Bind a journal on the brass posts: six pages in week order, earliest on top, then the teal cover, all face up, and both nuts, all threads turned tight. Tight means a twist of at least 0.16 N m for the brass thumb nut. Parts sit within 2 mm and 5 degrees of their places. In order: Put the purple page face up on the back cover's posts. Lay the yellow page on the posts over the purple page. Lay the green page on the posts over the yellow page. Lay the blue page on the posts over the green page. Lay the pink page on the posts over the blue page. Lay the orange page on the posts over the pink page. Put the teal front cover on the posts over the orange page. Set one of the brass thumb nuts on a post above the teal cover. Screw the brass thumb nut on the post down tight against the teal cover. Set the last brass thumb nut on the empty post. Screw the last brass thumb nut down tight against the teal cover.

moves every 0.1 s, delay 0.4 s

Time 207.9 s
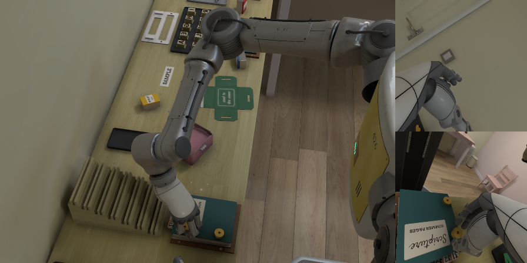C549 R494778414499600499568501427028t515528634i526573635m507573636r489543571e519695500 L483701339433488573573502568104t509510633i525388635m506387635r489387631e567677251

R501499500502446500500e493495456
R502499500502446501500
R502500500502445501500e496492468
R502502500501445501500
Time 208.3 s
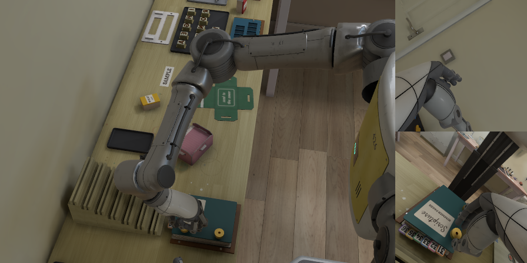C549 R494778414499600498600501498028t515528634i526573635m507573636r489543571e513696480 L483701339433488573573502568104t509510633i525388635m506387635r489387631e567677251

R502502500501448500500
R502502501501452501500e498491488
R501503501501461501500
R501503500501470501500
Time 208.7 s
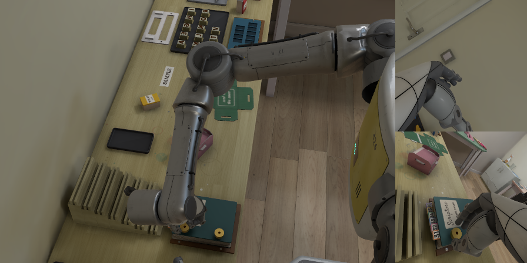C549 R494779413500600499572501570028t515528634i526573635m507573636r489543571e511693466 L483701339433488573573502568104t509510633i525388635m506387635r489387631e567678251

R502501500501483500500
hold
R501499501
hold
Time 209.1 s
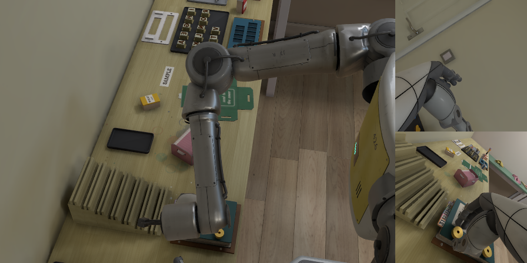C549 R495780413500600499521501598028t515528634i526573635m507573636r489543571e510690462 L483701339433488573574502568104t509510633i525388635m506387635r489387631e567678251

Rt500501500i500498500m500498500
R501500501499502501500t501504500i500495500m500494500
R500501502499503501500
R500501502500503500500t501504500i500495500m500495500
R501500501500504500500t501504500
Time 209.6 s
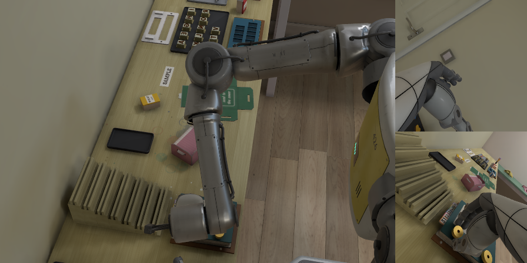C549 R495781413500600500506500600028t515528634i526573635m507573636r489543571e510689461 L483701339433488573573502568104t509510633i525388635m506387635r489387631e567678251

R501499501500505500500t501510498i499495499m499495498r500500499
R501499501500507500500t501518494i498491497m499491496r500500497
R501499501500514500500t502521492i498490496m499490495
R501499501500523500500t501518493m500492496r500500497
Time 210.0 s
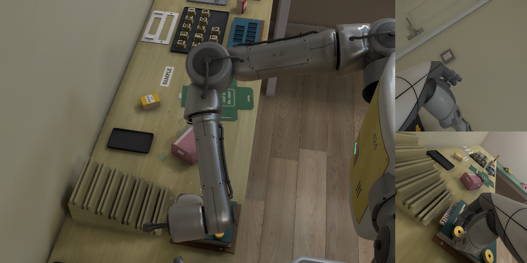C549 R494781414500600500510500600019t515532634i526567636m507567636r489543571e510689462 L483701339433488573573502568104t509510633i525388635m506387635r489387631e567678251

R500499501500536500500t501519494i499488496m500491496r500500497
R501499501500547500500t502522493i498486496m500489496r500500497e503511506
R501499501499553500500t502528490i498484495m499487495r500500497
R501499501499553500500t503530488m499487494r500501497
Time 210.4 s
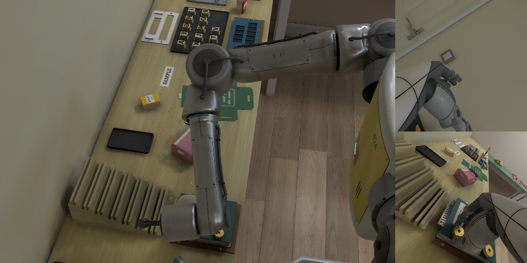C549 R494781414500600500526500596015t516535633i525567635m506565635r489543569e510691462 L483701339433488573573502568104t509510633i525388635m506387635r489387631e567678251

R500499502499553500500t502526490i497486495m499489495r500501497e504509525
R501499502500554500500t501521493i497489496m499491496r500501497
R501499502499554500500t501517494i498491497m499493497e506504537
R501499502499553500500t500514496i499492498m500495498r500501498
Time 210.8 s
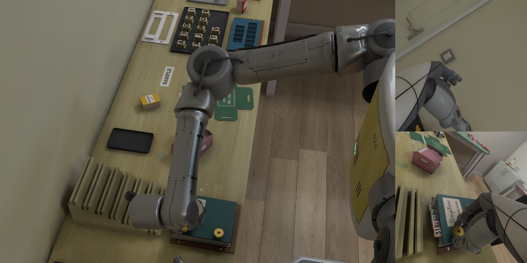C549 R494781414499600500582501558015t516534634i526566635m507564635r489544565e511695465 L483701339433488573574502568104t509510633i525388635m506387635r489387631e567678251

R501499503499553500500t500512497i499493498m500496499
R502499503499553500500t500511497r499501499e516502549
R502500503499554500500t500510497i499494498m500496498r499501499
R502500503499553500500t500509497i499495498m500497498e518493545
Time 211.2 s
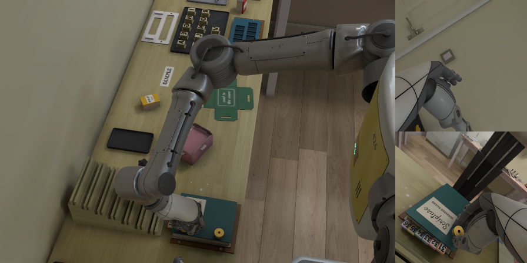C549 R494781414499600500599501483015t516534634i526566635m506564635r489545562e513698478 L483701339433488573574502568104t509510633i525388635m506387635r489387631e567677251

R502500503499549501500t499508498r500501500
R503500503499545501500t500511497i499493498m500495498
R504500502498543501500t500516495i498489497m500491497e523516531
R505500501498543501500t501522492i497486495m499488495e533544529
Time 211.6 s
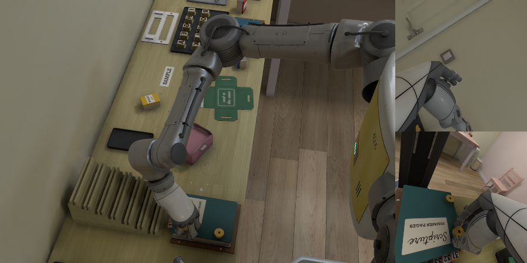C549 R494781414500600501558501418016t516533634i526566636m507565635r489546560e519698498 L483701339433488573574502568104t509510633i525388635m506387635r489387631e567677251

R505499500499544501500t501522492e540563521
R504500500499548501500t501520493m499490496e542571507
R504499500499552501500t500520493
R504499499499554502500t500519494i499487496
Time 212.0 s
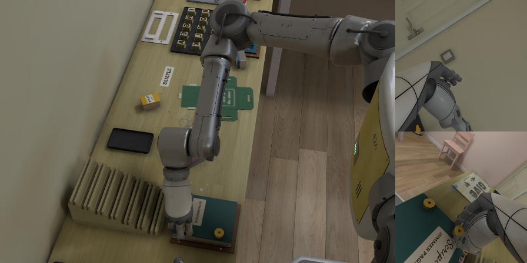C549 R494781414500600501495501400016t516534634i526567636m507565635r489547560e526697512 L483702339433488573574502568104t509510633i525388635m506387635r489387631e567677251

R503499499500554502500t500519494
R503499499500554501500t500519494m500491496
R503499499501552501500t499518494i498488496m500492497e511542448
R502499498501547501500t499516495i498489496m500493497
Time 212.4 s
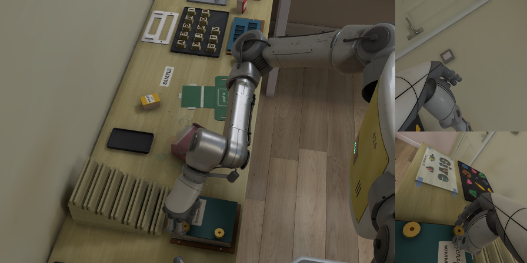C549 R494781414501600500430501428015t516535634i525567635m506565635r489547560e542724516 L483701339433488573574502568104t509510633i525388635m506387635r489387631e567677251

R502499498501542501500t499514496i498490497m500494498
R502499499501535500500t499514496e502517456
R502499499501527500500t499513496i498491497m500495498e495506469
R502499499501515501500t498513496
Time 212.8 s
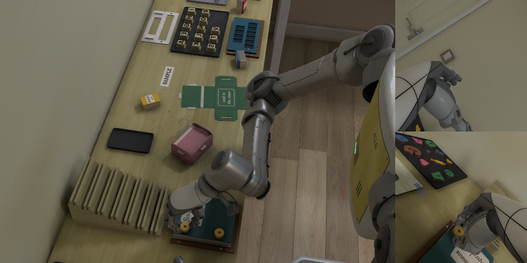C549 R495781414500600499400500497015t516534634i526567636m506564635r489547560e552747500 L483701339433488573573502568104t509510633i525388635m506387635r489387631e567677251

Rt498512496i499492497
R502499500501500500500t498512496m500496498
Rt498513496i499491497m500495498
Rt499510497i498493498m500496498
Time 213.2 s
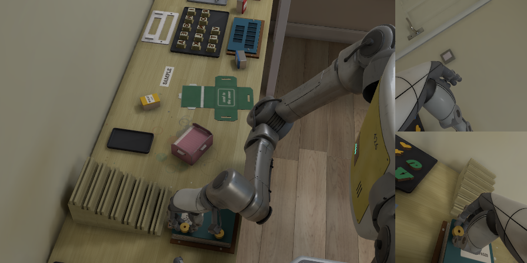C549 R495781414500600499408501540016t516534634i526567635m506564635r489547560e553754483 L483701339433488573573502568104t509510633i525388635m506387635r489387631e566678251

R501498500t500503500i499498500m500499500
R501497500500497500500t500499500i500501500m499500500
R502496500500488500500m500501500
R502495501500476501500t500499500e494487529
R501494501500462501500t500499500i500500499m500501500e492477546
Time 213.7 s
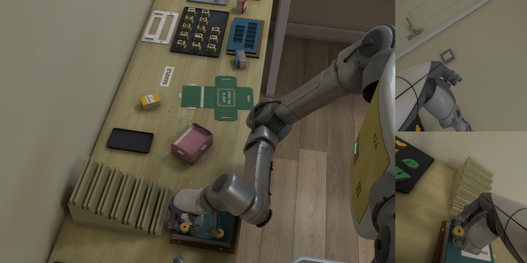C549 R495782414500600500410500544016t516534634i526567635m506565635r489547560e553755481 L483701339433488573573502568104t509510633i525388635m506387635r489387631e567678251

R501495502500451500500t499496500i500502500m500503500e491467556
R501495502499447500500i500504500m500504499e490460557
R501495502499446500500t500498500i500503500e488454552
R501496501499446499500m500503500r500499503e484448543
